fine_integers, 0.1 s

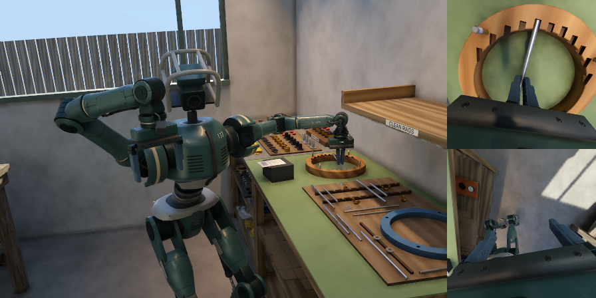R 383 -323 315, 0 0 -100, 0 -100 0, 110. L 196 696 40, 0 0 -100, -64 -77 -1, 7. Base. Camera 1203 -693 623, -78 55 -28, 59 80 -7
38320,-32275,31480,31414,-14,8,11000,19590,69625,3988,-29524,10602,-52,698,0,0,0

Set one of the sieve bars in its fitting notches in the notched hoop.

38321,-32271,31486,31414,-15,7,11000,19589,69626,3888,-29530,10622,-66,2198,16,-8,1
